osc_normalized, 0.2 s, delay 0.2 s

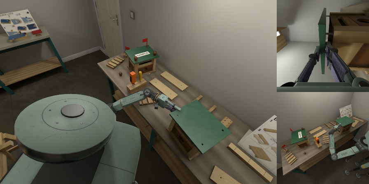R 515 -373 223, -47 -88 6, -4 -5 -100, 14. Base. Camera 4 -222 957, 63 15 -76, 23 -97 0

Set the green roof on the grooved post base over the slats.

[0.006, -0.002, -0.052, 0.000, 0.000, 0.000, 1.00, 0.000, 0.000, 0.000]
